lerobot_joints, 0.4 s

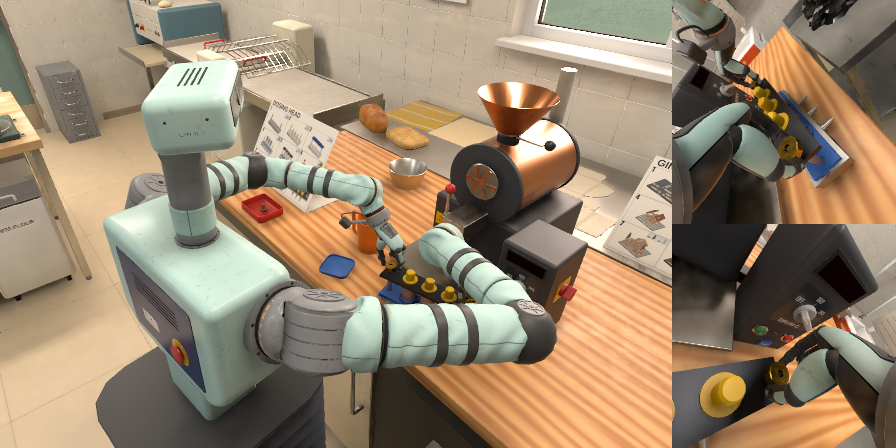R joints 67 57 -72 106 84 -115 148, 505 -250 126, 0 0 -100, 70 -71 0, 17, tips 10 19 104, 12 60 105, 6 38 53. L joints 74 33 -71 83 110 -60 -11, 477 -30 125, 0 0 -100, -9 100 0, 16, tips 13 -20 104, 12 -61 105, 5 -38 53. Torso joints 346. Base. Camera -247 -559 870, 58 58 -57, 70 -71 -1
{"right_j1.pos": 67.4, "right_j2.pos": 57.2, "right_j3.pos": -71.8, "right_j4.pos": 106.5, "right_j5.pos": 83.7, "right_j6.pos": -115.2, "right_j7.pos": 147.7, "right_grip.pos": 21, "right_thumb_x.pos": 10.3, "right_thumb_y.pos": 18.7, "right_thumb_z.pos": 104.0, "right_index_x.pos": 12.2, "right_index_y.pos": 59.6, "right_index_z.pos": 105.0, "right_middle_x.pos": 5.7, "right_middle_y.pos": 37.7, "right_middle_z.pos": 53.2, "left_j1.pos": 74.1, "left_j2.pos": 33.0, "left_j3.pos": -71.1, "left_j4.pos": 83.5, "left_j5.pos": 110.5, "left_j6.pos": -60.4, "left_j7.pos": -10.9, "left_grip.pos": 20, "left_thumb_x.pos": 12.9, "left_thumb_y.pos": -20.4, "left_thumb_z.pos": 103.9, "left_index_x.pos": 12.4, "left_index_y.pos": -60.9, "left_index_z.pos": 105.0, "left_middle_x.pos": 5.3, "left_middle_y.pos": -38.0, "left_middle_z.pos": 52.7, "t1.pos": 345.6, "forward.pos": 0.0, "left.pos": 0.0, "turn_left.pos": 0.0}

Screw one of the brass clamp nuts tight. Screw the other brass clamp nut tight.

{"right_j1.pos": 59.8, "right_j2.pos": 68.5, "right_j3.pos": -67.0, "right_j4.pos": 111.7, "right_j5.pos": 66.3, "right_j6.pos": -74.4, "right_j7.pos": 90.2, "right_grip.pos": 27, "right_thumb_x.pos": 11.3, "right_thumb_y.pos": 15.7, "right_thumb_z.pos": 104.0, "right_index_x.pos": 12.2, "right_index_y.pos": 62.6, "right_index_z.pos": 105.0, "right_middle_x.pos": 5.7, "right_middle_y.pos": 36.7, "right_middle_z.pos": 56.2, "left_j1.pos": 75.8, "left_j2.pos": 34.5, "left_j3.pos": -76.5, "left_j4.pos": 98.4, "left_j5.pos": 71.1, "left_j6.pos": -65.6, "left_j7.pos": 64.3, "left_grip.pos": 26, "left_thumb_x.pos": 12.9, "left_thumb_y.pos": -16.8, "left_thumb_z.pos": 103.9, "left_index_x.pos": 12.5, "left_index_y.pos": -63.6, "left_index_z.pos": 105.0, "left_middle_x.pos": 5.3, "left_middle_y.pos": -37.0, "left_middle_z.pos": 54.7, "t1.pos": 346.8, "forward.pos": 0.0, "left.pos": 0.0, "turn_left.pos": 0.0}
